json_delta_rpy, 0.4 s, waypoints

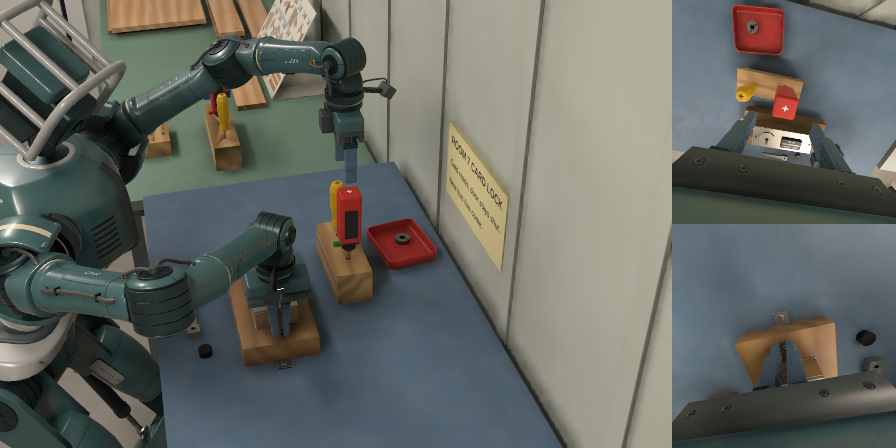R 433 -111 902, 0 0 -100, -96 -28 0, 8. L 546 92 1123, 0 -1 -100, 25 -97 0, 74. Base. Camera 622 -1318 1932, -6 83 -55, 100 5 -2

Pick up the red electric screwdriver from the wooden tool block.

{"right": {"position": {"x": -1.1, "y": 4.3, "z": 29.7}, "grip": 0.07}, "left": {"position": {"x": 2.3, "y": 0.9, "z": -27.9}, "rotation": {"roll": 0.0, "pitch": 0.0, "yaw": 1.5}}, "base": {"forward": -0.1, "left": -0.1, "turn_left": 0.0}}
